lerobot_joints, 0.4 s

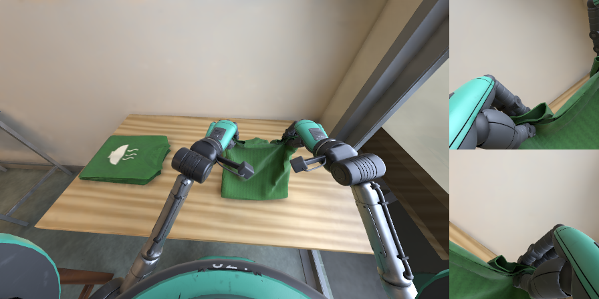R joints -8 22 -1 139 16 -55 13, 462 -182 1058, 54 15 -83, 82 13 55, 0, tips 15 39 126, 21 54 126, 2 50 126, -12 47 121, -27 48 109. L joints 0 3 -31 132 -11 -60 14, 447 -7 1058, 51 -23 -83, -80 23 -55, 0, tips 15 -40 125, 22 -52 126, 4 -51 126, -13 -47 121, -28 -49 110. Torso joints 346. Base. Head 3 46. Camera 96 4 1401, 67 4 -74, 5 -100 0
{"right_j1.pos": -7.7, "right_j2.pos": 22.1, "right_j3.pos": -1.2, "right_j4.pos": 138.7, "right_j5.pos": 16.2, "right_j6.pos": -54.5, "right_j7.pos": 12.7, "right_grip.pos": 0, "right_thumb_x.pos": 14.7, "right_thumb_y.pos": 39.0, "right_thumb_z.pos": 125.5, "right_index_x.pos": 21.1, "right_index_y.pos": 53.5, "right_index_z.pos": 126.3, "right_middle_x.pos": 1.7, "right_middle_y.pos": 50.1, "right_middle_z.pos": 126.3, "right_ring_x.pos": -12.4, "right_ring_y.pos": 46.7, "right_ring_z.pos": 121.5, "right_little_x.pos": -27.2, "right_little_y.pos": 48.5, "right_little_z.pos": 109.2, "left_j1.pos": 0.4, "left_j2.pos": 2.5, "left_j3.pos": -30.6, "left_j4.pos": 132.2, "left_j5.pos": -11.1, "left_j6.pos": -59.7, "left_j7.pos": 14.4, "left_grip.pos": 0, "left_thumb_x.pos": 15.0, "left_thumb_y.pos": -39.7, "left_thumb_z.pos": 124.7, "left_index_x.pos": 22.2, "left_index_y.pos": -52.1, "left_index_z.pos": 126.2, "left_middle_x.pos": 4.1, "left_middle_y.pos": -50.9, "left_middle_z.pos": 126.2, "left_ring_x.pos": -12.6, "left_ring_y.pos": -47.2, "left_ring_z.pos": 121.2, "left_little_x.pos": -27.9, "left_little_y.pos": -49.0, "left_little_z.pos": 109.5, "t1.pos": 345.5, "forward.pos": 0.0, "left.pos": 0.0, "turn_left.pos": 0.0, "pan.pos": 2.9, "tilt.pos": 45.7}

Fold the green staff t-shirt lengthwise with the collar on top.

{"right_j1.pos": 0.0, "right_j2.pos": 23.7, "right_j3.pos": -2.8, "right_j4.pos": 133.0, "right_j5.pos": 20.6, "right_j6.pos": -59.4, "right_j7.pos": 12.2, "right_grip.pos": 0, "right_thumb_x.pos": 18.2, "right_thumb_y.pos": 72.5, "right_thumb_z.pos": 110.1, "right_index_x.pos": 19.5, "right_index_y.pos": 35.6, "right_index_z.pos": 118.8, "right_middle_x.pos": 4.5, "right_middle_y.pos": 39.9, "right_middle_z.pos": 120.9, "right_ring_x.pos": -12.3, "right_ring_y.pos": 46.4, "right_ring_z.pos": 121.2, "right_little_x.pos": -27.5, "right_little_y.pos": 49.2, "right_little_z.pos": 109.2, "left_j1.pos": 8.7, "left_j2.pos": 4.4, "left_j3.pos": -31.4, "left_j4.pos": 126.9, "left_j5.pos": -9.6, "left_j6.pos": -65.4, "left_j7.pos": 20.4, "left_grip.pos": 0, "left_thumb_x.pos": 21.0, "left_thumb_y.pos": -82.5, "left_thumb_z.pos": 98.4, "left_index_x.pos": 18.2, "left_index_y.pos": -25.5, "left_index_z.pos": 112.2, "left_middle_x.pos": 4.8, "left_middle_y.pos": -36.7, "left_middle_z.pos": 118.0, "left_ring_x.pos": -12.6, "left_ring_y.pos": -47.2, "left_ring_z.pos": 121.2, "left_little_x.pos": -27.7, "left_little_y.pos": -49.8, "left_little_z.pos": 109.5, "t1.pos": 345.3, "forward.pos": 0.1, "left.pos": 0.0, "turn_left.pos": 0.0, "pan.pos": 2.9, "tilt.pos": 45.7}
